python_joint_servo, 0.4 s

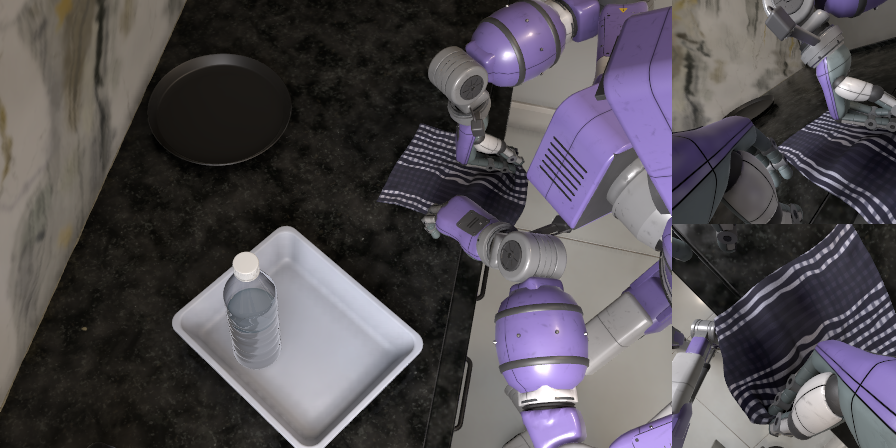R joints -51 39 71 140 88 -103 35, 60 -362 32, -70 48 -52, 43 -29 -85, 0, tips 14 36 126, 23 50 125, 4 50 126, -13 47 121. L joints 94 -7 -89 115 39 -61 49, 223 -288 53, -13 -26 -96, -23 95 -23, 28, tips 15 -25 124, 21 -68 125, 4 -68 125, -13 -69 122. Torso joints 349. Camera 793 238 1259, -29 -45 -85, -85 52 2
right.servo_j([-0.887, 0.676, 1.241, 2.437, 1.531, -1.794, 0.611])
right.gripper.move(0.000)
right.move_thumb(0.014, 0.036, 0.126)
right.move_index(0.023, 0.050, 0.125)
right.move_middle(0.004, 0.050, 0.126)
right.move_ring(-0.013, 0.047, 0.121)
left.servo_j([1.645, -0.128, -1.559, 2.001, 0.678, -1.065, 0.848])
left.gripper.move(0.028)
left.move_thumb(0.015, -0.025, 0.124)
left.move_index(0.021, -0.068, 0.125)
left.move_middle(0.004, -0.068, 0.125)
left.move_ring(-0.013, -0.069, 0.122)
torso.move(0.349)

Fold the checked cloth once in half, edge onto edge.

right.servo_j([-0.886, 0.678, 1.241, 2.434, 1.532, -1.794, 0.609])
right.move_thumb(0.016, 0.055, 0.120)
right.move_index(0.021, 0.041, 0.122)
right.move_middle(0.004, 0.046, 0.124)
left.servo_j([1.691, -0.192, -1.578, 1.914, 0.777, -1.043, 0.751])
left.gripper.move(0.033)
left.move_thumb(0.015, -0.021, 0.124)
left.move_index(0.021, -0.073, 0.125)
left.move_middle(0.004, -0.073, 0.125)
left.move_ring(-0.013, -0.073, 0.122)
